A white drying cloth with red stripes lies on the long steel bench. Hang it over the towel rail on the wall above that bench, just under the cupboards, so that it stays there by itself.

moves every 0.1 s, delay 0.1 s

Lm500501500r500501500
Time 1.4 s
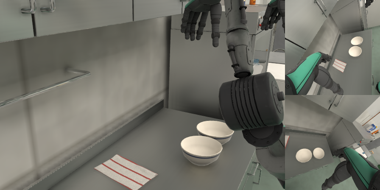C520 R617534512500600499475500597096t515488623i521606624m504606625r487607622l472604602e687540471 L546534455500600500525500403096t515512623i521394624m504394625r487393622l472396602e553552379

L498506503500499500500t500494501i500506501m500506500r500506500l500504502
L494517507500498500500t500489501i500511501m500512500r500512500l500509504
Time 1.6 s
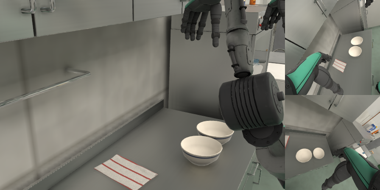C520 R617534512500600499475500597096t515488623i521606624m504606625r487607622l472604602e687540470 L546535455500600500525500403096t515512623i521395624m504395625r487394622l472396602e553552380

R500500500 L489530513500496500500t500488501i500512501m500512500r500512500
L485539517500495500500t500487500i500512500m500512500r500512500l500504502
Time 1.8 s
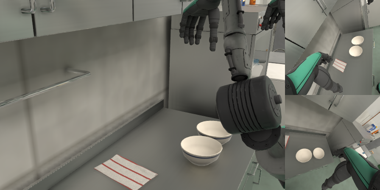C520 R617535512499600499475500597096t515488623i521606624m504606625r487607622l472604602e687540471 L544539456500600500527500404085t515503624i521404626m504403625r488403622l472402605e551553379

L483545520500494500500t500488500i500511500m500512500r500512500l501506503
L482548521500493500500t500489500i500510500m500511500r500511500l501511503
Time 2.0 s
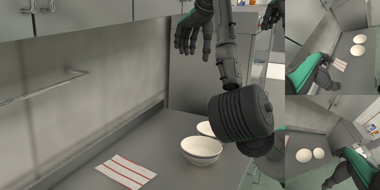C520 R617535512500600499475500597096t515488623i521606624m504606625r487607622l472604602e687540471 L541547460500600500531500405070t515496624i521411626m504410625r488410622l472404606e548557378

L482550521500493500500t500494500i500502500m500502500r500506500e485521497
L482550521500493500500t501481498i500508499m500504499r500503500l500507500
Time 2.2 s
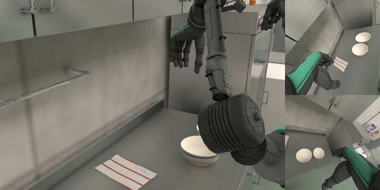C520 R617535512500600499475500597096t515488623i521606624m504606625r487607622l472604602e687540471 L537558465500600500536500407057t515489624i521417626m504417625r488417622l473413609e544562377

L482550521500493500500t500498500i500503500m500502500
L482549522501493501500t500491499i500507500m500506500
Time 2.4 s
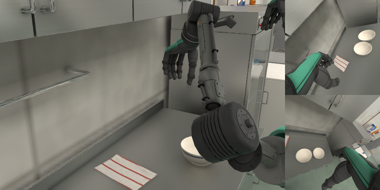C520 R617535512499600499475500597096t515488623i521606624m504606625r487607622l472604602e687540471 L532571470501600500542499409044t516479624i521421625m504419625r488419622l473417609e540568377

L482550522501493501500t499507500i500498500m500501500
L482550522500493500500t500506500i500498500e492511503
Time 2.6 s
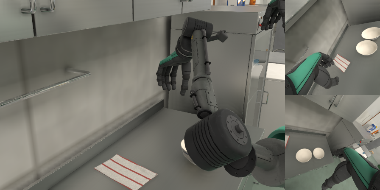C520 R617535512499600499475500597096t515488623i521606624m504606625r487607622l472604602e687540470 L528581475500600500546500411043t515480624i521423625m504421625r488419622l473417609e537572378

L482550522500493500500e494507505
L482549521500493500500e494505507
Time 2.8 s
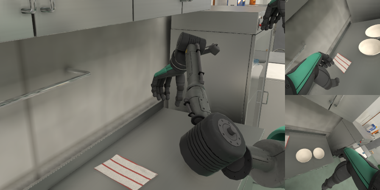C520 R617535512499600499475500597096t515488623i521606624m504606625r487607622l472604602e686540471 L524591479500600500551500414051t515486624i521420625m504420625r488419622l473417609e536573379

L482549521500493501500
L482550522500493500500
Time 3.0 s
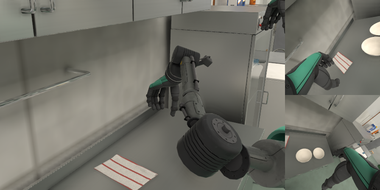C520 R617535512500600499475500597096t515488623i521606624m504606625r487607622l472604602e686541471 L522599483501600500554499416052t515486624i521420625m504420625r488419622l473417609e535574380

L482550522500493500500
L481550522501493500500
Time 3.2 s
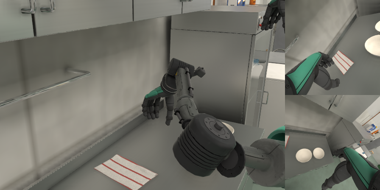C520 R617534512500600499475500597096t515488623i521606624m504606625r487607622l472604602e687540470 L518609487501600499558499418052t515487624i521420625m504420625r488419622l473417609e533575382

L481550522501493501500
L481550522501493501500
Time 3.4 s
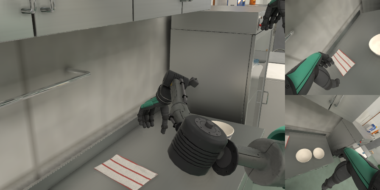C520 R617535512500600499475500597096t515488623i521606624m504606625r487607622l472604602e687540471 L514620492501600500562499421052t515487624i521420625m504420625r488419622l473417609e531577386

L481549522500492500500e486521525
L481548521500492500500e488521526
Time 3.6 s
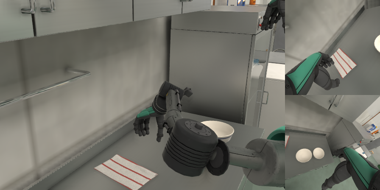C520 R617535512500600499475500597096t515488623i521606624m504606625r487607622l472604602e687540471 L510630496500600500566500424052t515487624i521420625m504420625r488419622l473417609e528581391

L481548520500492500500e491515526
L482548519501493501500e496501528
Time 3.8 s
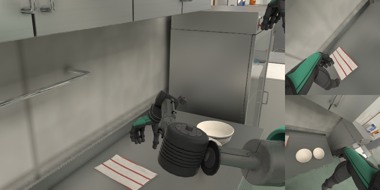C520 R617535512499600500475500597096t515488623i521606624m504606625r487607622l472604602e687540470 L506640500501600499570499428052t515487624i521420625m504420625r488419622l473417609e525585396

L483549518501493501500e500489533
L485551517501494501500
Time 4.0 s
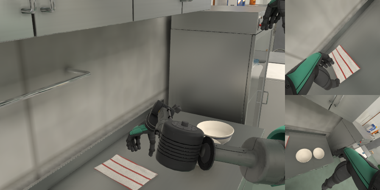C520 R616535512500600499475500597096t515488623i521606624m504606625r487607622l472604602e687540471 L502653505500600499574499433052t515487624i521420625m504420625r488419622l473417609e524585405

L487551515500496500500
L490548512
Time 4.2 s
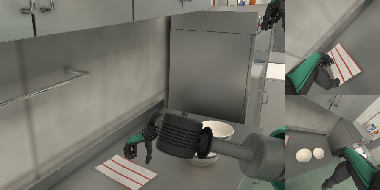C520 R617534512499600500475500597096t515488623i521606624m504606625r487607622l472604602e687540470 L500661507500600499576500434052t515487624i521420625m504420625r488419622l473417609e524584409

L493541509
L495532506
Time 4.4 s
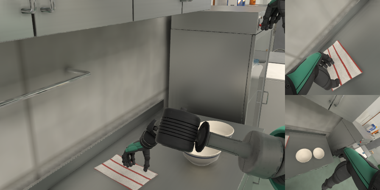C520 R617535512500600499475500597096t515488623i521606624m504606625r487607622l472604602e687540471 L498671510500600499576499435052t515487624i521420625m504420625r488419622l473417609e525584416

L497521504
L499510502
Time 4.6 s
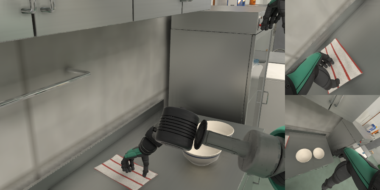C520 R617535512500600499475500597096t515488623i521606624m504606625r487607622l472604602e687540471 L497677511500600499576499435052t515487624i521420625m504420625r488419622l473417609e525585421

hold
L500499500
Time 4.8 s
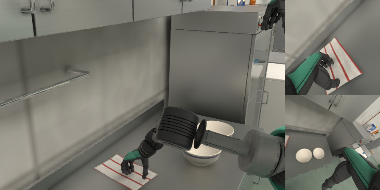C520 R617535512500600499475500597096t515488623i521606624m504606625r487607622l472604602e687540470 L497678511500600499576500435052t515487624i521420625m504420625r488419622l473417609e525586422

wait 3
L500501500
L500504500
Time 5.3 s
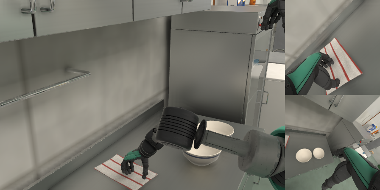C520 R617535512500600499475500597096t515488623i521606624m504606625r487607622l472604602e687540471 L497678511500600500576500435052t515487624i521420625m504420625r488419622l473417609e525586422

L500506499
L499506499
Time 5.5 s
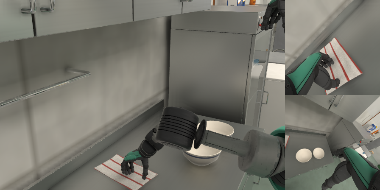C520 R617535512500600499475500597096t515488623i521606624m504606625r487607622l472604602e687540471 L497679511500600500576500435052t515487624i521420625m504420625r488419622l473417609e525586423

L499506499
L500505500501500500500
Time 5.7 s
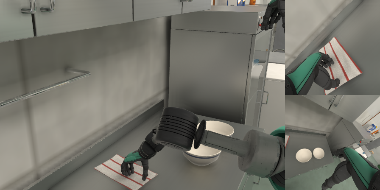C520 R617535512500600499475500597096t515488623i521606624m504606625r487607622l472604602e687540471 L497680511500600500576500435052t515487624i521420625m504420625r488419622l473417609e525587423

L501505500
L501506500
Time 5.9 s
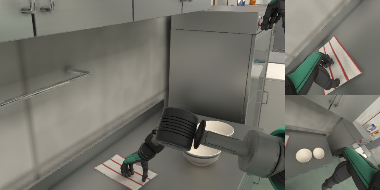C520 R617535512500600499475500597096t515488623i521606624m504606625r487607622l472604602e687540471 L497681511500600500576500435052t515487624i521420625m504420625r488419622l473417609e525587423

L500506500
L500499499
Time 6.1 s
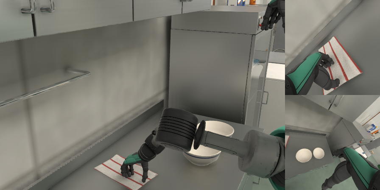C520 R617534512499600499475500597096t515488623i521606624m504606625r487607622l472604602e687540471 L497682511500600501576501435052t515487624i521420625m504420625r488419622l473417609e525588424

Lm500500501
Lt500500501
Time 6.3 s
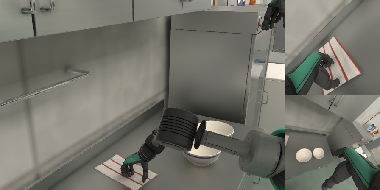C520 R617534512499600500475500597096t515488623i521606624m504606625r487607622l472604602e687540471 L497682511500600501576500435052t515487624i521420625m504420625r488419622l473417609e525587424

L500501500
Lm500499500
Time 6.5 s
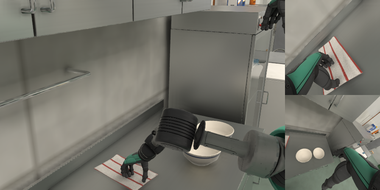C520 R616535512500600499475501597096t515488623i521606624m504606625r487607622l472604602e687540471 L497682511500600500576500435052t515487624i521420625m504420625r488419622l473417609e525587423

hold
Lt500495500i500505500m500505500r500505500l500507500
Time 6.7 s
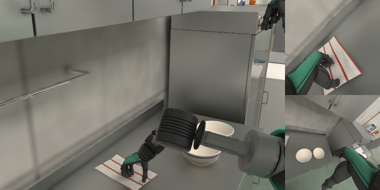C520 R617534512499600499475500597096t515488623i521606624m504606625r487607622l472604602e686540471 L497682511500600501576500435052t515487625i521420625m504420626r488419622l473417609e525587423

L500501500
L500502500i500505500m500505500r500505500l500506500
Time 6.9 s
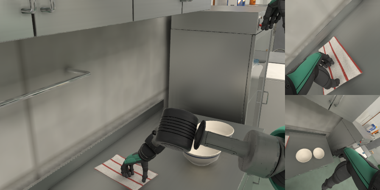C520 R617535512500600499475500597096t515488623i521606624m504606625r487607622l472604602e687540471 L497682511500600500576500435048t515485625i521423625m504422625r488422622l473421609e525587423

Lt500495500i500505500m500505500r500505500l500506500
Li500505500m500505500r500505500l500506500
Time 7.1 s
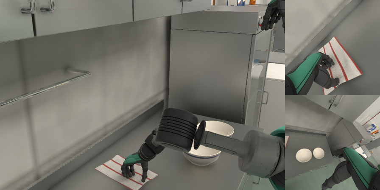C520 R617535512500600499475500597096t515488623i521606624m504606625r487607622l472604602e687540471 L497682511500600500576500435044t515484625i521425625m504425625r488424622l473424609e525587423

Lt500495500i500505500m500505500r500505500l500506500
L499503500t500494500i500505500m500505500r500505500l500505500
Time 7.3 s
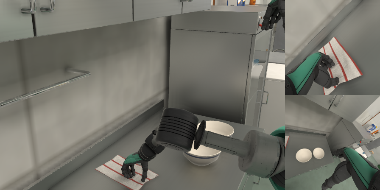C520 R617534512499600499475500597096t515488623i521606624m504606625r487607622l472604602e687540471 L497682511500600500576500435039t515482625i521428626m504428626r488427622l473428609e525587423

Lt500494500i500506500m500505500r500505500l500505500
Lt501493500i500506500m500505500r500505500l500505500
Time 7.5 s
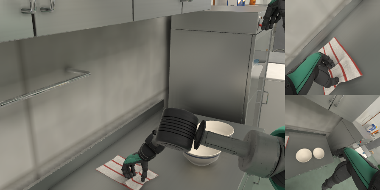C520 R617534512499600499475500597096t515488623i521606624m504606625r487607622l472604602e687540471 L497682511500600501576500435033t514479625i521432626m504432626r488431622l473432609e525587424

Lt501493500i500506500m500505500r500505500l500504500
Lt501492500i500506500m500505500r500505500l500504500
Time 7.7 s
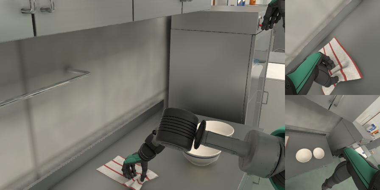C520 R617534512499600499475500597096t515488623i521606624m504606625r487607622l472604602e687540471 L497682511500600500576500435026t515476625i521436626m504435626r488434622l472435609e525587424

L499502499t500492500i500506500m500506500r500505500l500504500
Lt500493500i500506500m500506500r500505500l500504500
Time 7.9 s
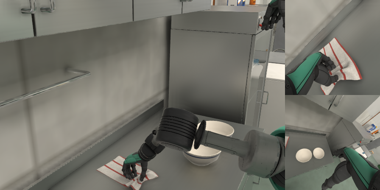C520 R617534512499600499475500597096t515488623i521606624m504606625r487607622l472604602e687540471 L497682511500600500576500435021t515473625i521438626m504437626r488437622l472437609e525587424

Lt500493499i500507499m500506499r500505500l500504500
L500503500t500492499i500507499m500506499r500505500l500504500
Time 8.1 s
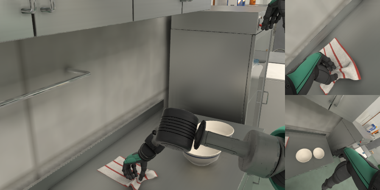C520 R617535512499600499475500597096t515488623i521606624m504606625r487607622l472604602e687540471 L497682511500600500576500435012t515469625i521442626m504441626r488440622l472440609e525587423

Li500506500m500505500r500505500l500504500
Lt500494500i500504500m500504500r500505500l500504500
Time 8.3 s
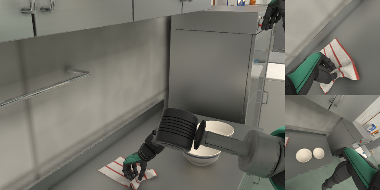C520 R617534512499600499475500597096t515488623i521606624m504606625r487607622l472604602e687540471 L497682511500600501576500435005t515465625i521446625m504445625r488443622l472442609e525587423

Lt501494500i500506499m500505500r500506500l500504500
Lt501498499m500506499r500506500l500504500
